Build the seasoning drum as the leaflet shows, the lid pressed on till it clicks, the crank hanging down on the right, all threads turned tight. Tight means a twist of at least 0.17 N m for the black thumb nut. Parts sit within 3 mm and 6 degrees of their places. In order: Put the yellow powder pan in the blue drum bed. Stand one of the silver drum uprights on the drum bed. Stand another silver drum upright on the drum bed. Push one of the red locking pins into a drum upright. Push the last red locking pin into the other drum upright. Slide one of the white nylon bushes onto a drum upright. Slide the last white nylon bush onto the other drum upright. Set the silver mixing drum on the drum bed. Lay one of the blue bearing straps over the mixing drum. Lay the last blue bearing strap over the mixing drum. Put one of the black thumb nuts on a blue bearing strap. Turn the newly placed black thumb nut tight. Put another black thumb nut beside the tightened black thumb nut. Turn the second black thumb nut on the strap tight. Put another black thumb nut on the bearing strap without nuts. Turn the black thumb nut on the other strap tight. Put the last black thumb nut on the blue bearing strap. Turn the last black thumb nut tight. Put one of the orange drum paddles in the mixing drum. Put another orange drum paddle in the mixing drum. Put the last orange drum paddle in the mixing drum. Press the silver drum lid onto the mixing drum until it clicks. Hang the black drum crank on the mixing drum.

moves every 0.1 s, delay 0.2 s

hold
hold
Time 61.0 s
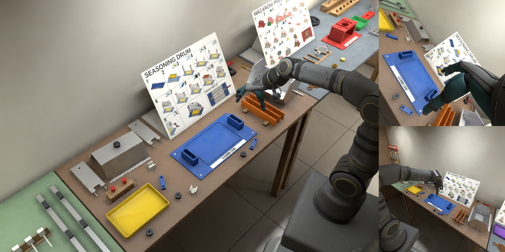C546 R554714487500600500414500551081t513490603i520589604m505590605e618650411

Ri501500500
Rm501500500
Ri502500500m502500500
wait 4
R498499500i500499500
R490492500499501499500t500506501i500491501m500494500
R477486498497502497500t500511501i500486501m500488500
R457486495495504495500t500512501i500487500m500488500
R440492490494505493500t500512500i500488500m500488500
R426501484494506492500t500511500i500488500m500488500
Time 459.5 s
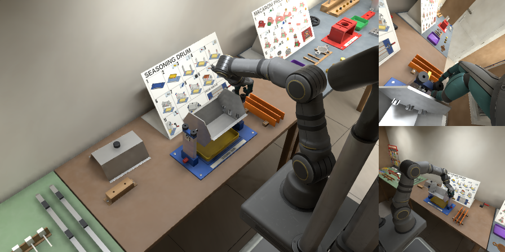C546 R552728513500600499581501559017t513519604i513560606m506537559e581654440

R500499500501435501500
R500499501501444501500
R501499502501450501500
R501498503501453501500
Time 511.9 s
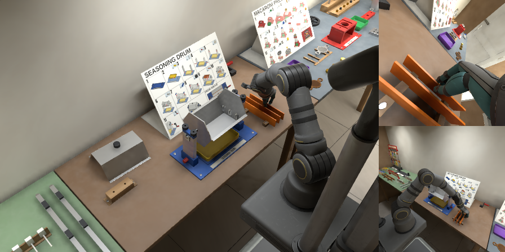C546 R585765541501600501573499569001t512530605i520544606m505545606e577668462

Rt505534481i495483492m499487492
R500491501i495482491
R500478501499499500500
R499459500499494500500t505532482
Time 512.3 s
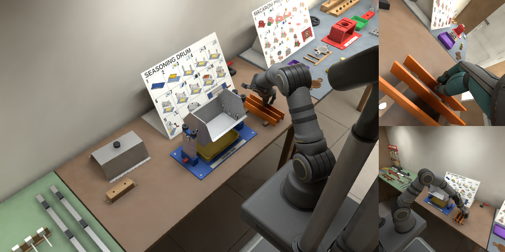C546 R585765541501600501573499569000t512533604i519544606m502544604e577668462

R498443498499488499500
R494432494500482500500
R491427491500477500500
R485427486500473500500
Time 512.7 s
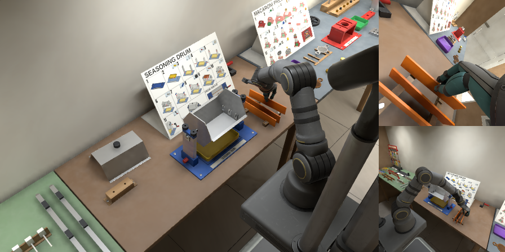C546 R585756541501600501570499572000t512533604i520543606m504544605e580664458

R481428481499471500500
R474432475499468500500
R469436470499466500500
R464443465500465500500
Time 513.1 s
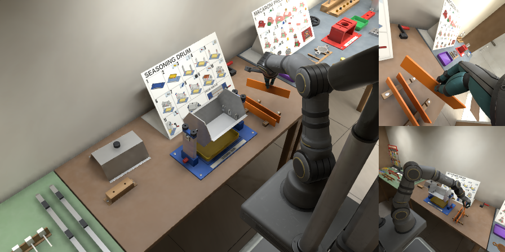C546 R581734538500600501549499587000t512533604i520543606m504544605e587655444

R459448461500464500500
R455455457499464500500
R452461454499463500500
R449469451499464500500
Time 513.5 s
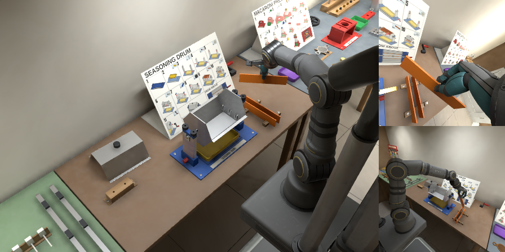C546 R571715528500600501515499599000t512533604i520543606m504544605e591650428

R447475449499464500500
R445483448499465500500
R445489447499467500500
R445498447498469501500
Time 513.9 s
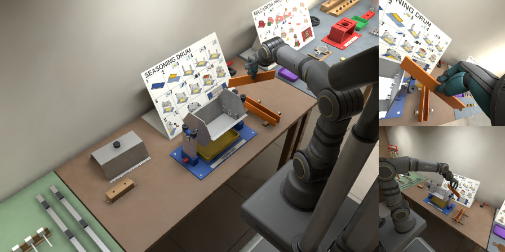C546 R556705513501600501477499597000t512533604i520543606m504544605e594650416

R447506449498472501500e505502488
R454516456498476501500
R463525465499481500500
R475524477499487500500
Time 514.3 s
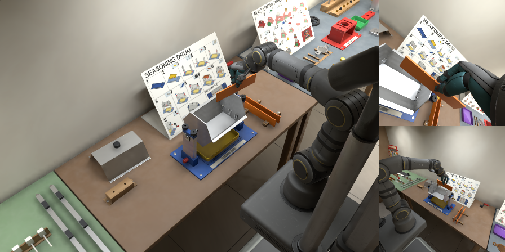C546 R539702497501600501446500584000t512533604i520543606m504544605e597650410

R486517487i494482491m500486491
hold
hold
hold
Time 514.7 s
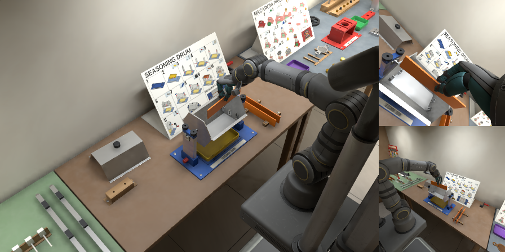C546 R530709488501600500432500574000t512533604i520543606m504544605e597650410

hold
Rt507532482
hold
hold
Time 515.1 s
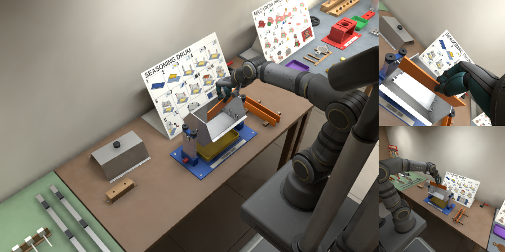C546 R529710487501600500432500573000t512533604i521543606m505545605e597650410

hold
hold
hold
hold
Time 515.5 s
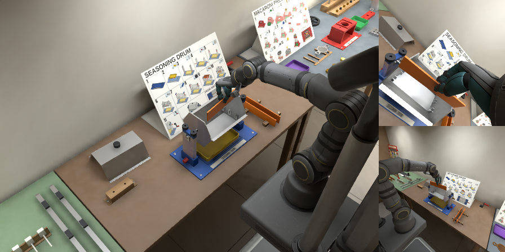C546 R529710488501600500432500573000t512533604i521543606m505545605e597650410

hold
hold
hold
hold
